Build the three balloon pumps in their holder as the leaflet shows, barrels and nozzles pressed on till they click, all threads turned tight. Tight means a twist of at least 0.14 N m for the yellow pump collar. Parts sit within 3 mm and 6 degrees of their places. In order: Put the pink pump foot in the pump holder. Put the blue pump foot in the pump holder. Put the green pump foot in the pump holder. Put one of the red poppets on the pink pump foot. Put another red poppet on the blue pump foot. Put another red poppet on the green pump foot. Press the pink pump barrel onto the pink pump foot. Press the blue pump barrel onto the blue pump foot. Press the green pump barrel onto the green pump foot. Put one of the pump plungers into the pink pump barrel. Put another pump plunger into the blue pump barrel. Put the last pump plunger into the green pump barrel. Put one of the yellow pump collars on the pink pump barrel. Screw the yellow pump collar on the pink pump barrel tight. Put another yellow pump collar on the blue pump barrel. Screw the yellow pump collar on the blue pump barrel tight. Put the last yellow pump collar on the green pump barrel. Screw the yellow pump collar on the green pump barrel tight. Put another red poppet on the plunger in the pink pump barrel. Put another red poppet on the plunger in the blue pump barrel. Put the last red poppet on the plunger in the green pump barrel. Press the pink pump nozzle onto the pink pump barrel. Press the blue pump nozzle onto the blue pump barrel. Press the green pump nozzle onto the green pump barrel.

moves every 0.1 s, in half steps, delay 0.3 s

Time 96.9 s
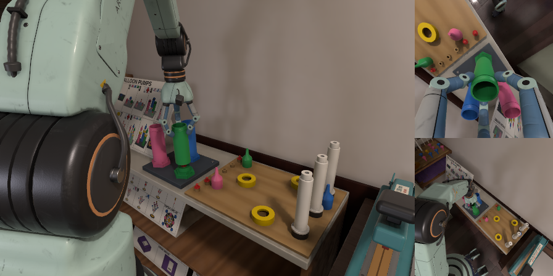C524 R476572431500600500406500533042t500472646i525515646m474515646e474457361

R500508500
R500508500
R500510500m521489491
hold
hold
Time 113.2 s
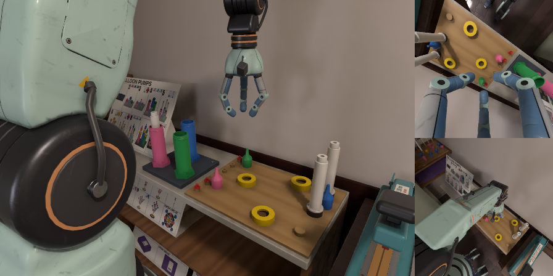C524 R523550405499600501424499565038t500473646i523514646m477513647e485447338

R588512440
R585518442
R580524447
R557530463
R532532479
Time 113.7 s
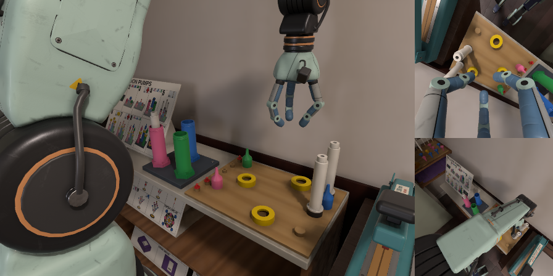C524 R551553386499600501424499565038t500473646i523514646m477513647e495450335

R513526491
R504520498
R500514500
R498508501
R498504501
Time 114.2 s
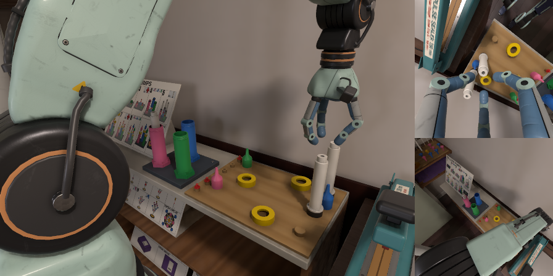C524 R562560378500600500424500565038t500473646i523514646m477513647e501453335

hold
hold
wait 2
R500524500
R501546502
R501554502
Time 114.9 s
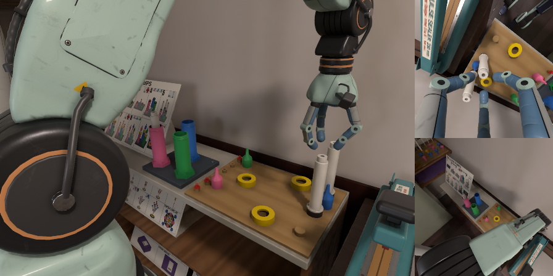C524 R562562378500600500424500565038t500473646i523514646m477513647e502453336

R500550500
R500536500
R500518500
R500506500
Rt500505500i495497500m505497500
